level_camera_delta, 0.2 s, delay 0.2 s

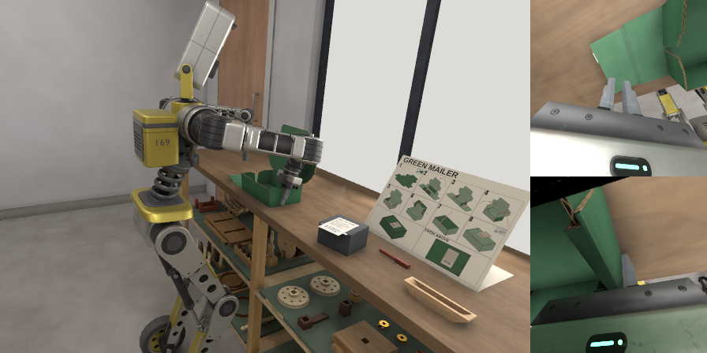R 96 512 1302, -27 95 -15, 51 1 -86, 13. L -72 418 1617, 0 100 0, -7 0 -100, 14. Base. Camera 1330, 2 30 95, 100 -6 0

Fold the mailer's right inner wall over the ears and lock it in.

R495506494493499508499 L489522525500471501495 B500500500
